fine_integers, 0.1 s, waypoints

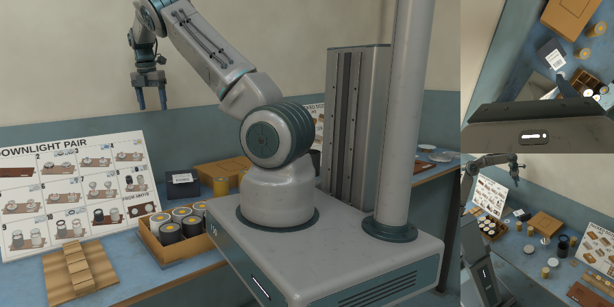R 168 -631 332, -9 -9 -99, -69 72 0, 78. Base. Camera 379 502 469, -39 -88 -27, -91 41 -3
16806,-63076,33187,11301,-28009,712,7800,0,0,0

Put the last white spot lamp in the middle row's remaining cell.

16779,-63044,33220,11313,-28060,708,7800,5651,127,502
